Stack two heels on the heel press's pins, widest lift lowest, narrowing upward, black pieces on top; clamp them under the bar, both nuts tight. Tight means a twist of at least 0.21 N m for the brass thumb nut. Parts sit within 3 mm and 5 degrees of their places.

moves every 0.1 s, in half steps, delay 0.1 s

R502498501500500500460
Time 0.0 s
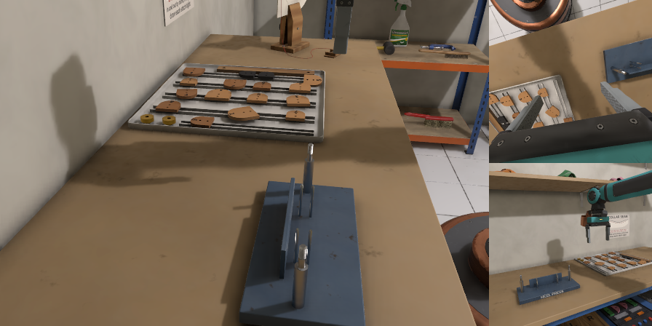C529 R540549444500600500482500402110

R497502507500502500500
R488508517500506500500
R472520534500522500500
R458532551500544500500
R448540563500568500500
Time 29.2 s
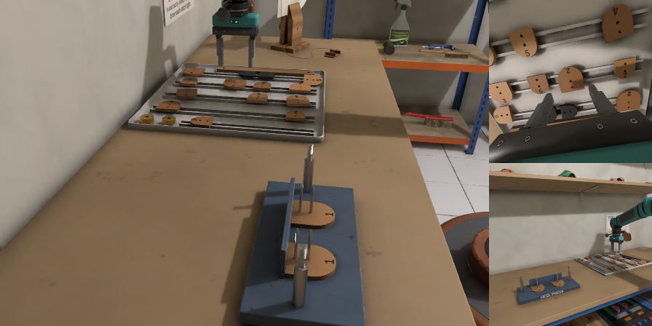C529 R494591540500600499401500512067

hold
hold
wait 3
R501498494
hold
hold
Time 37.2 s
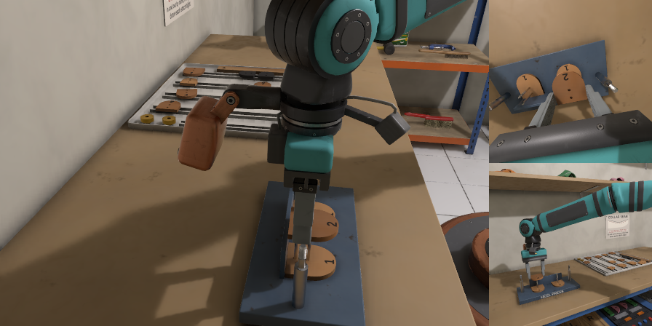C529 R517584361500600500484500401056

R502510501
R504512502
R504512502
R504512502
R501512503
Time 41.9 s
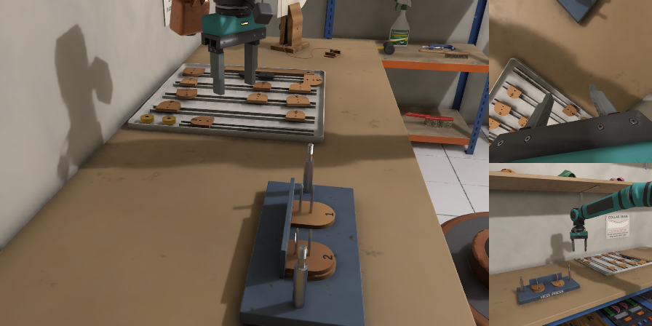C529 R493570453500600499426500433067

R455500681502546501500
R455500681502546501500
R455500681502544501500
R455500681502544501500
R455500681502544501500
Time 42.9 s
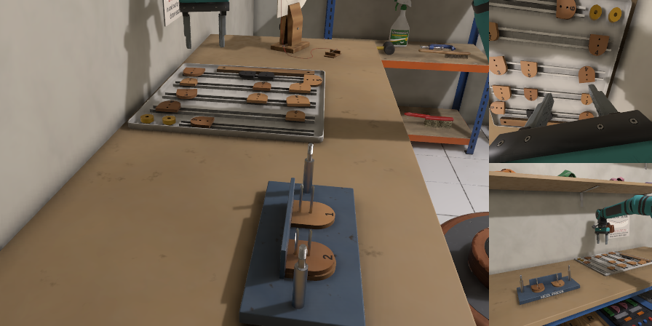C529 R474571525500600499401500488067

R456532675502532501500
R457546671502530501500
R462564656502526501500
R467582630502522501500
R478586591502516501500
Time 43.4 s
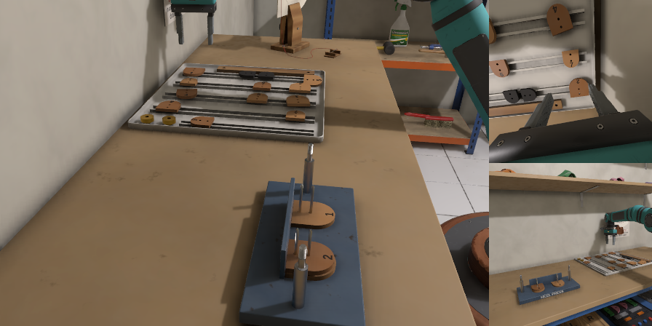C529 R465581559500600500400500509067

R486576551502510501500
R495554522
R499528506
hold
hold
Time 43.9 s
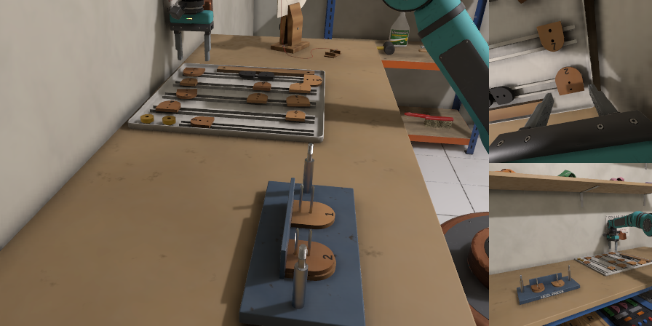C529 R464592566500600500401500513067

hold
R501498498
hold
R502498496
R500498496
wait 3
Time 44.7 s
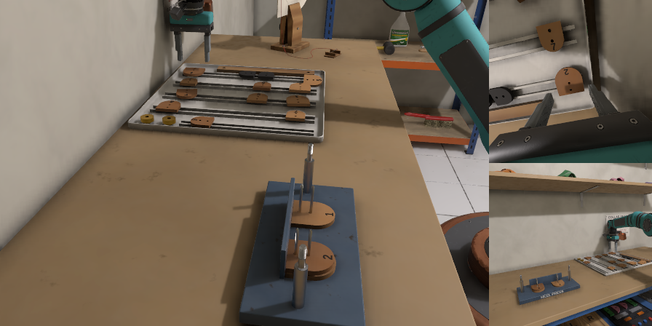C529 R463593566500600500401500513067

hold
R503510497
R506524496500502500500
R506534496
R503534497
R503526497
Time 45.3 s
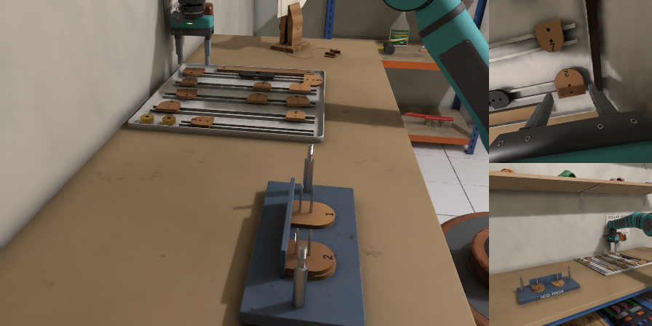C529 R464597565500600500401500514067

R501516498
hold
hold
hold
hold
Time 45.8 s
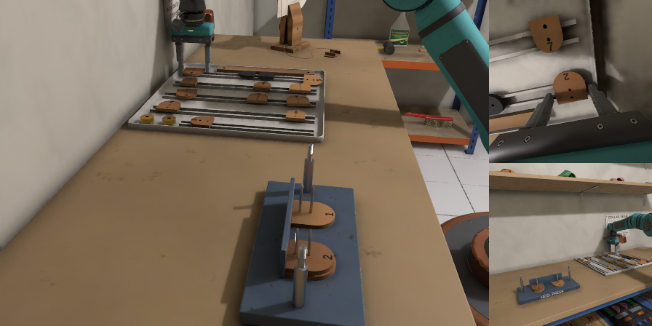C529 R464600565500600500401500514067

hold
hold
hold
R503496497
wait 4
R501498498500500500484
hold
hold
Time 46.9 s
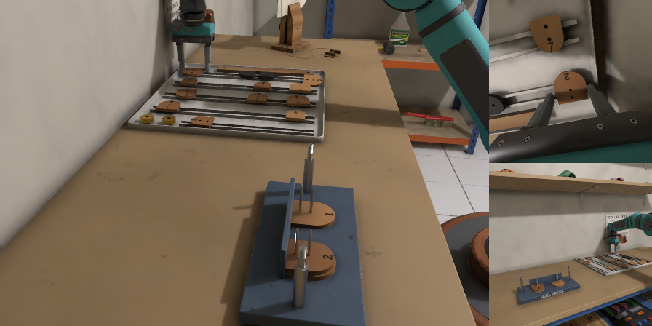C529 R464600565500600500401500514056

hold
R501488498500500500492
R501472498
R504442491500498500500
R510410476500492500500
R520390445500486500500
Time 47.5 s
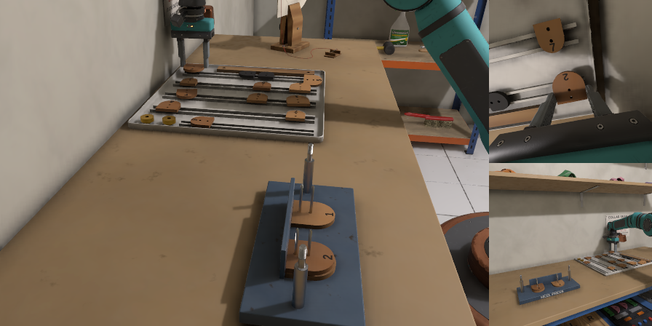C529 R464593564500600500401500513056

R529384408500478500500
R540398374500472500500
R549418349500466500500
R555440336500462500500
R555458330500460500500
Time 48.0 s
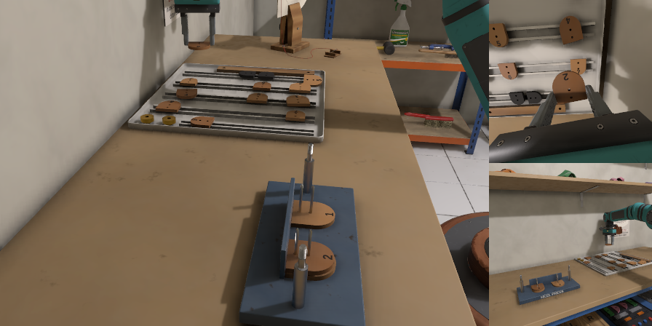C529 R472574541500600500400500493056

R557470326500458500500
R557480326498456499500
R558486324498454499500
R558492324498452499500
R558496324499450502500
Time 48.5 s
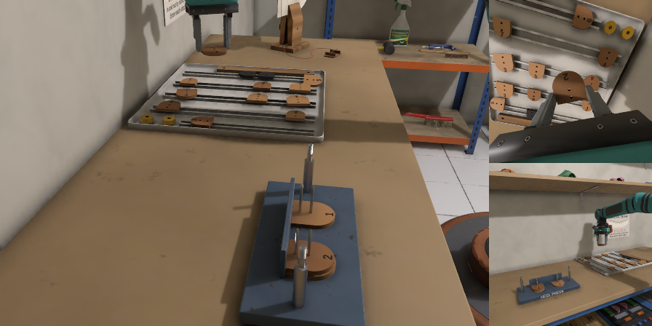C529 R483570505501600501407501463056

R557498326499450502500
R557498326497448501500
R557498326498448499500
R555498325498448499500
R558496324498450499500
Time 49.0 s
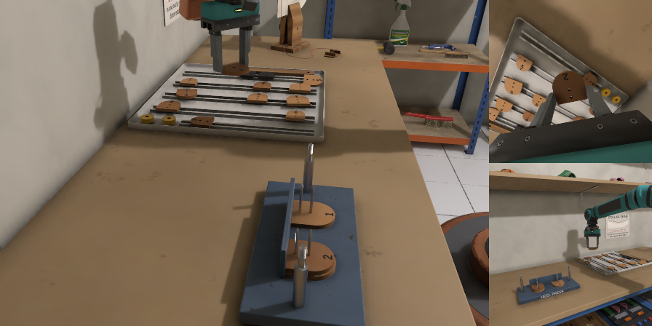C529 R495570470500600501427501432056

R558496324498452499500
R558496324498452499500
R557498326498454499500
R557498326498454499500
R557498326497458501500
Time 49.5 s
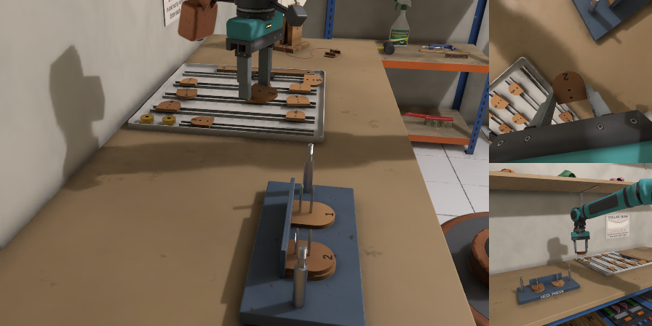C529 R506570435500600501453501412056

R557498326497460501500
R555498325497464501500
R557498326498466499500
R551514339498472499500
R544540364498478499500
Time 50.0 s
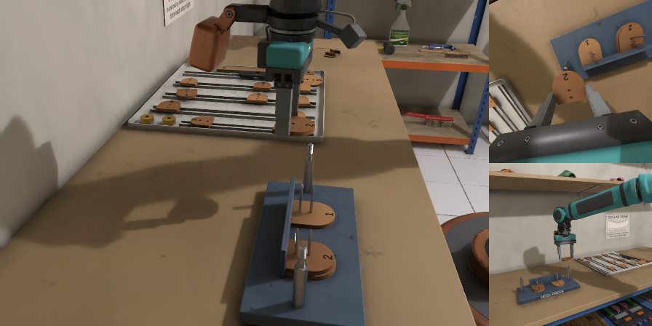C529 R518571400500600501478501403056

R532560403498486499500
R520566445
R509550475
R503528493
hold
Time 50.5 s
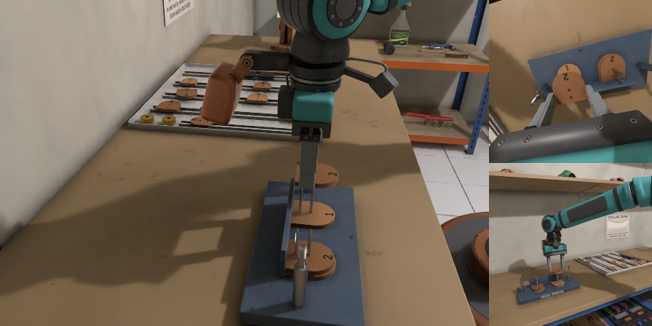C529 R522582387500600500484501401056

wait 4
R501498503
R502498505
hold
hold
hold
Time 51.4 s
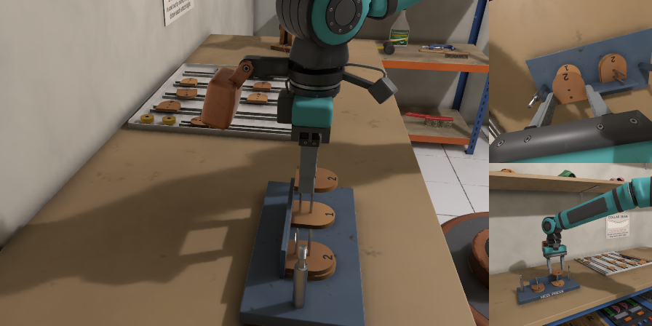C529 R522582387500600500484500401056

hold
R501498503
R501500503500498500500
R502504501
R502508501
R502510501
R502512501
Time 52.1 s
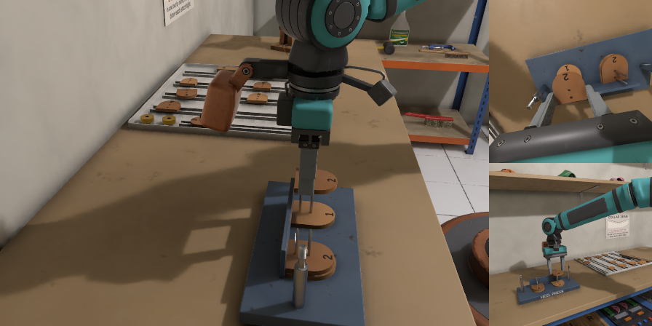C529 R521584387500600500485501401056

R502512501
R502512501
R502512501
R503512503
R503510503
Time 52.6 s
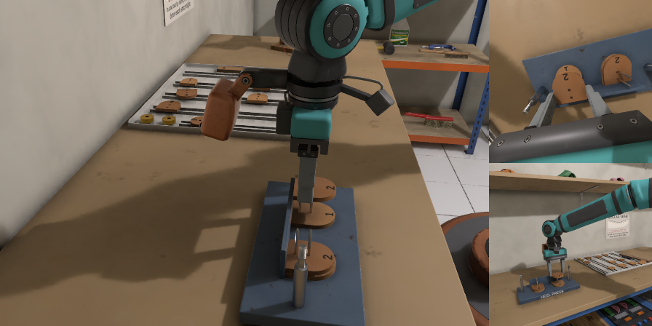C529 R521587387500600500485501401056

R504510502
R502510501
R502512501
R502512501
R502512501
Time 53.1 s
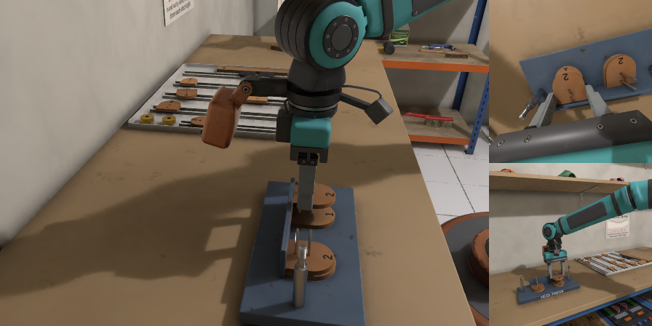C529 R521590387500600500485500401056

R502512501
R502512501
R501512503
R503510503
R501510503
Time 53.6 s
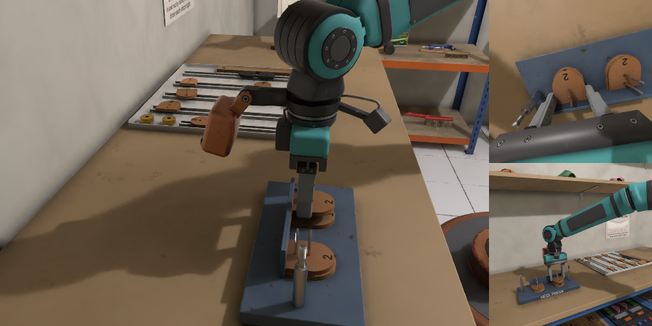C529 R521593387500600500485501401056

R502510501
R502512501
R502512501
R504510502
hold
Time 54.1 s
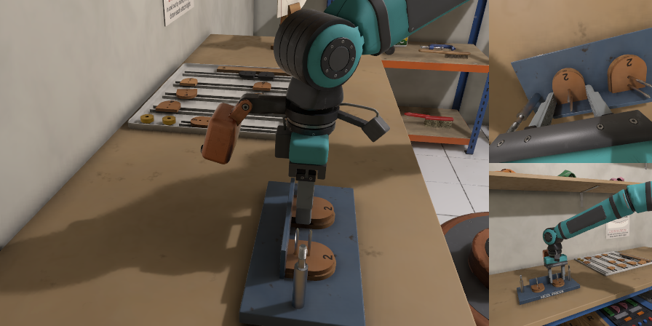C529 R521596387500600500485500401056

hold
hold
hold
R502498501500500500510
R502498501500500500508
hold
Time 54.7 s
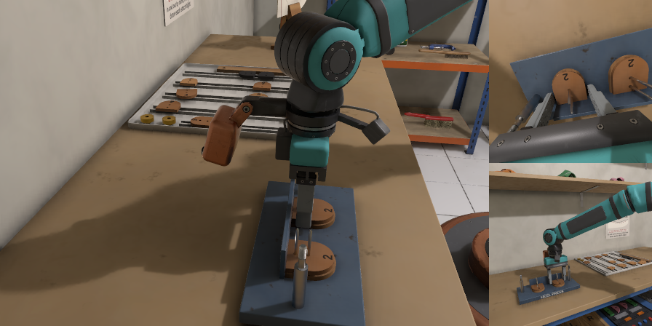C529 R522596387500600500484500401064

hold
R502494501
R502480501
R501460503
R501426503
R502394510499498502500
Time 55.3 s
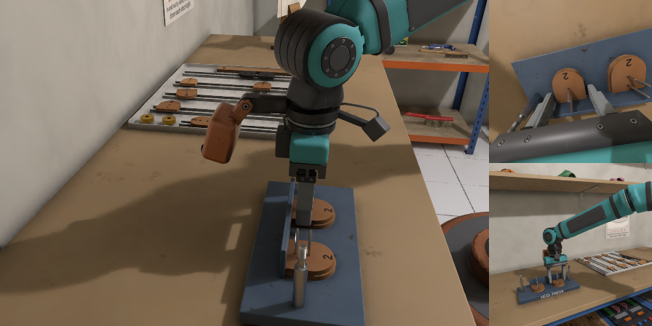C529 R521593387500600500485500401064

R505374537499484502500
R509376574500470500500
R513410619500454500500
R516448651500444500500
R518480672500434500500
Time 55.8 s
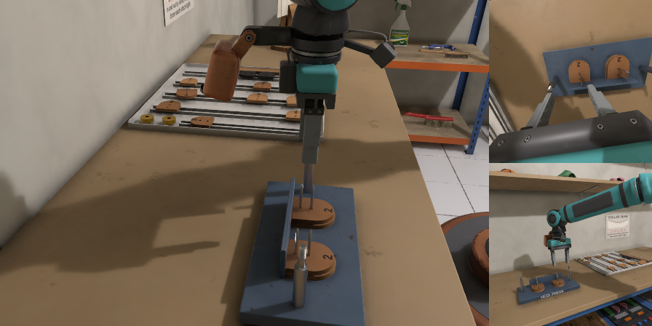C529 R522572399500600500502500400064

R520494679500428500500
R519498681500422500500
R519498681500418500500
R521498682502416501500
R518500683502414501500
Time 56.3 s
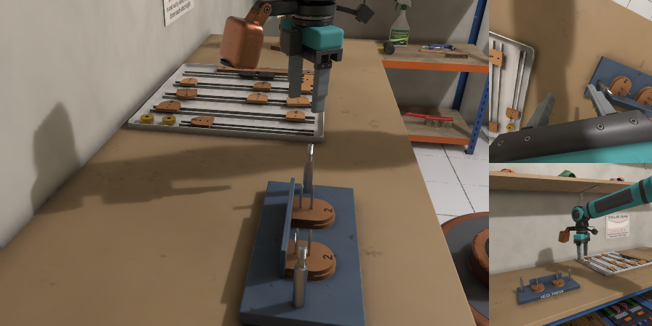C529 R526570435500600499552499414064

R518504683502414501500
R518508683502416501500
R519516681503418499500
R520524679503422499500
R517538676503428499500
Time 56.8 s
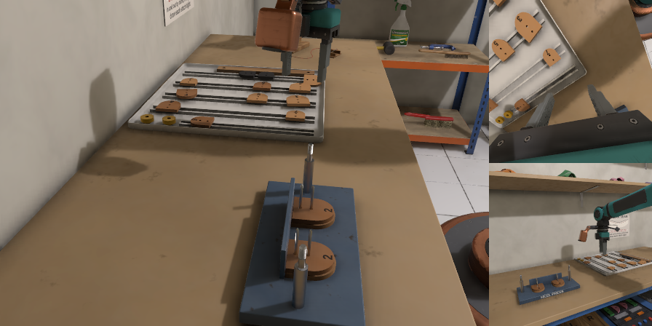C529 R529572472500600499591500458064

R516554667502436501500
R514574642502448501500
R513588610502458501500
R508584571503474499500
R505570539503486499500
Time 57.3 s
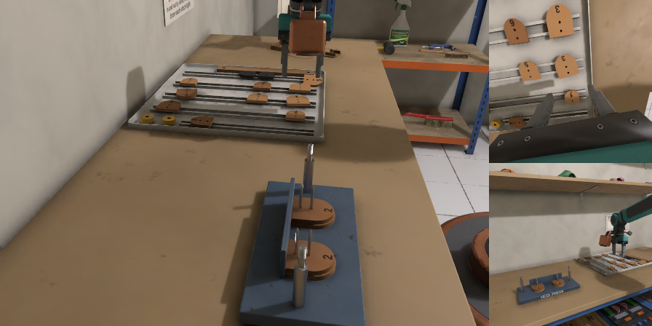C529 R532585501500600499600500498064

R502542514
hold
hold
hold
hold
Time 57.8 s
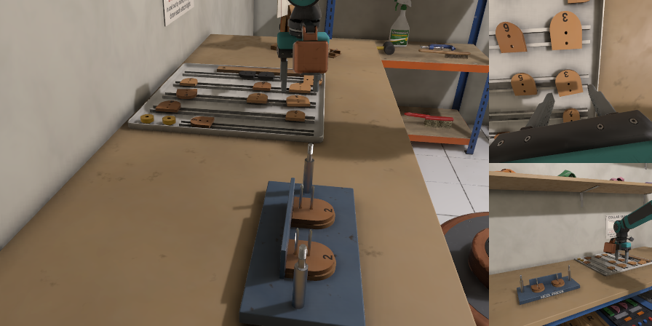C529 R532592505500600500600500501064

hold
hold
R501498498
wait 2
R499514497
R499528497
R498538499500502500500
R500536500
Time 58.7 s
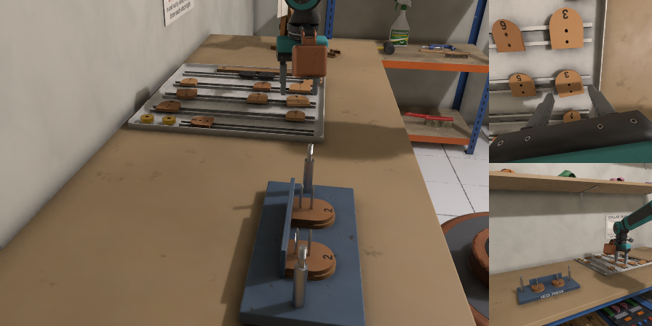C529 R531596504500600500600500501064

R503526499
R503516499
hold
R501502498
hold
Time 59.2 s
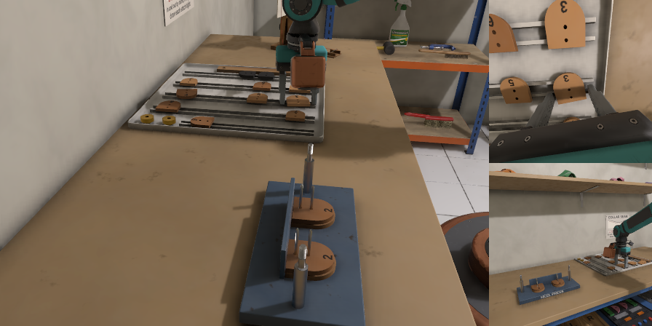C529 R531600504500600500600500500064

hold
R502498501500500500484
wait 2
R501498498500500500492
R501488498
R501472498
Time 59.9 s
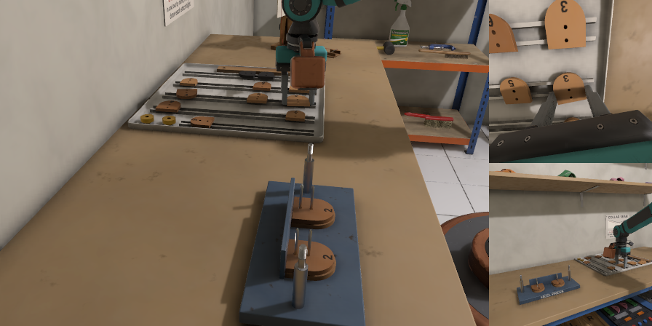C529 R531600504500600500600500500053

R501442492500504500500
R500410476502510501500
R496390444502522501500
R492386405500534500500
R488400368500544500500
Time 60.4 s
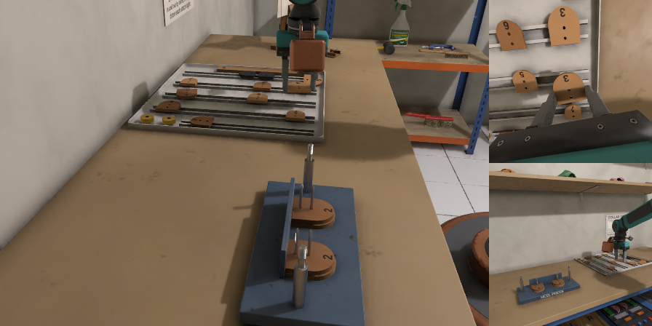C529 R531586499500600501600500493053

R483420344499552502500
R483442329499558502500
R485460321497562501500
R484474318497566501500
R483482315497570501500
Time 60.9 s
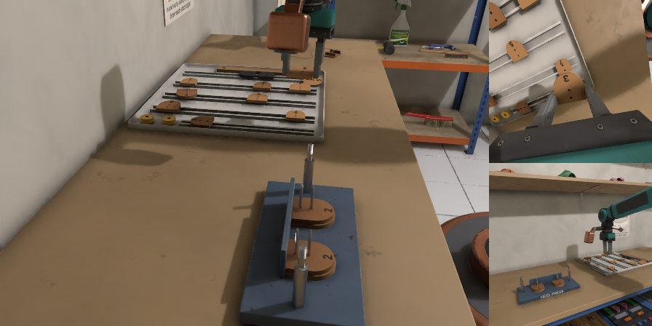C529 R528572468500600501590500456053

R483490315497572501500
R481496315497574501500
R483498315497574501500
R483498315498574499500
R483500315498572499500
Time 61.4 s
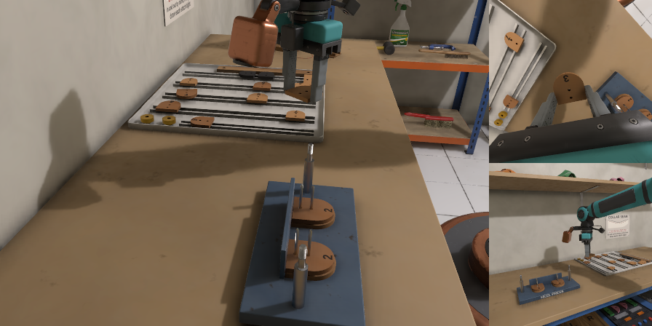C529 R524570430500600501557501418053

R483500315500570500500
R483500315499568502500
R483500315499564502500
R483500315497558501500
R483502315497554501500
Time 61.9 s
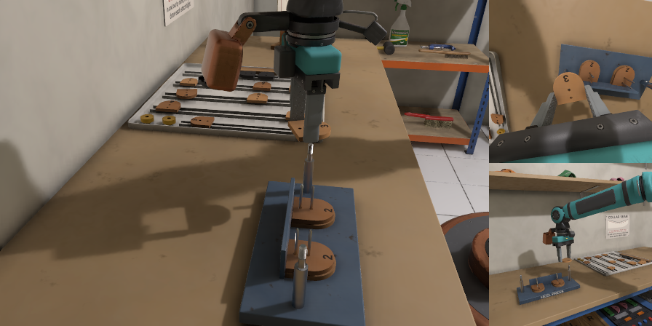C529 R520570393500600501512501401053

R485518330498544499500
R487544356498534499500
R490564397498522499500
R495568441
R499550473
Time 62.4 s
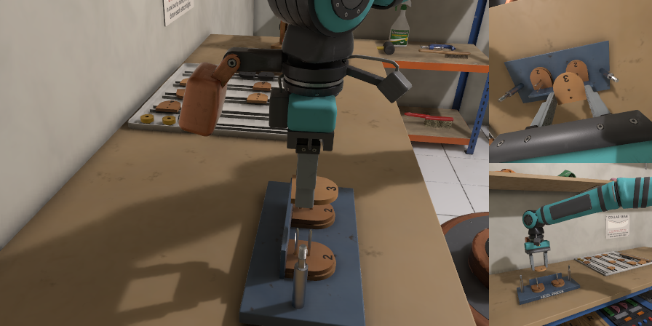C529 R517577363500600501485501401053

R501528492499502502500
hold
hold
hold
hold
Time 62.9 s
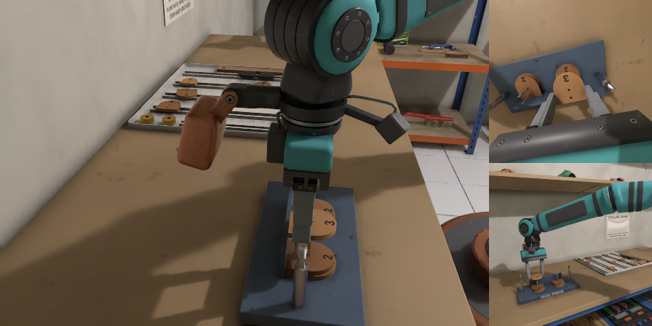C529 R517583361500600500484500401053

hold
hold
R502496505
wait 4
R504498502
R504500502
R504504502
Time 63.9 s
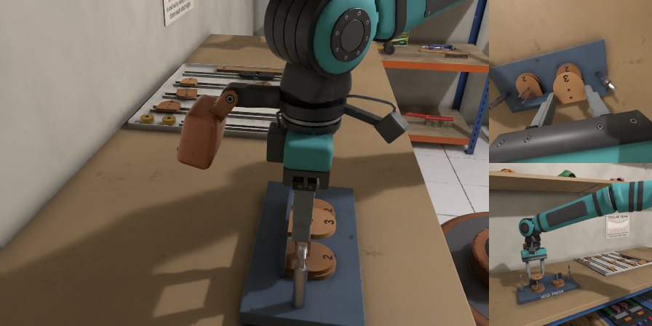C529 R517583362500600500484500401053

R502506501
R502510501
R502510501
R502510501
R502510501
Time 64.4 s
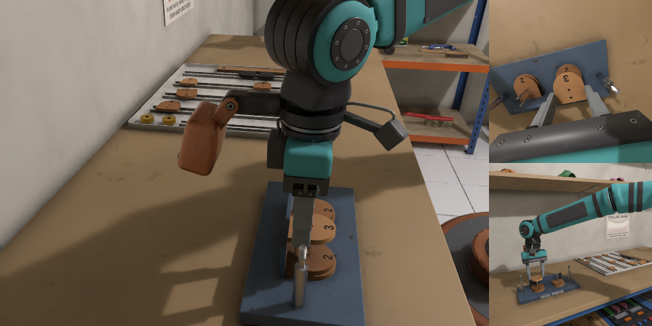C529 R517585361500600500484500401053

R502510501
R504512502
R504512502
R504512502
R502510501
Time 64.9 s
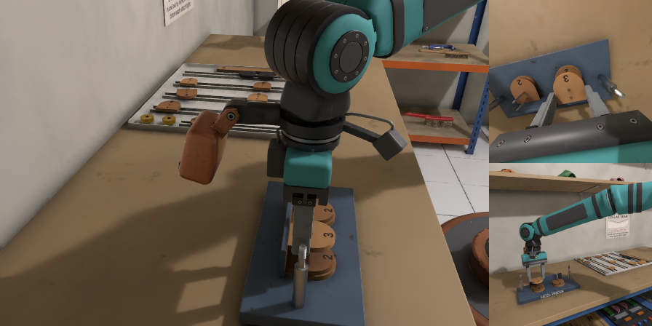C529 R517588361500600500484500401053

R502510501
R502510501
R502510501
R501510503
R501510503
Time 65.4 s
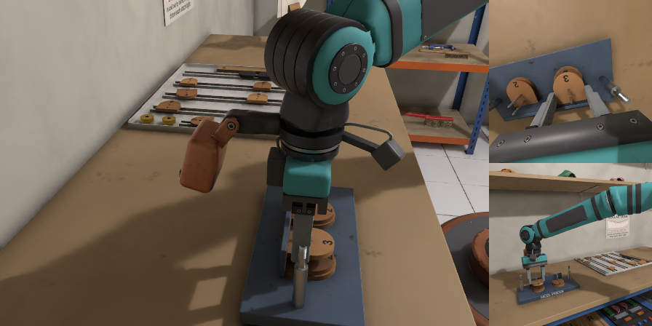C529 R517591361500600500484500401053

R501512503
R502512501
R502512501
R502510501
R504508502
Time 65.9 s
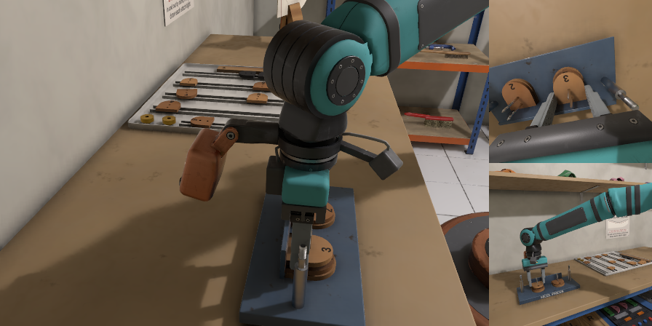C529 R517594361500600500484500401053

hold
hold
hold
R502498501500500500511
hold
hold
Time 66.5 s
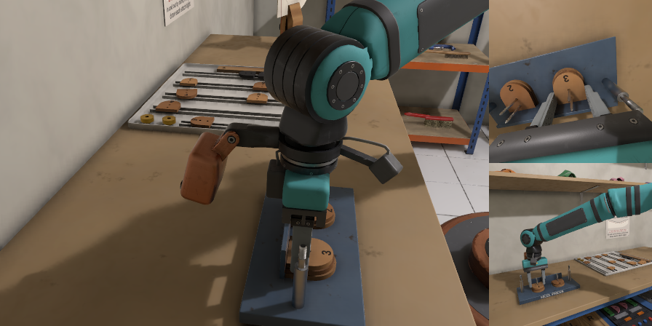C529 R517595361500600500484500401064

hold
R502494501
R502480501
R501458503
R503422503500498500500
R503392512500496500500
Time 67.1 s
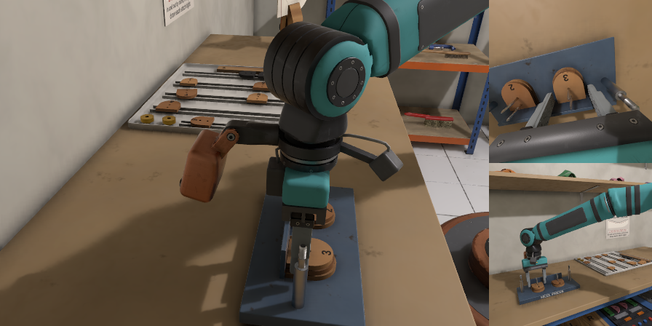C529 R517591361500600500484500401064

R508380547500488500500
R513386591500480500500
R517420634500470500500
R521456662500464500500
R523484676500460500500
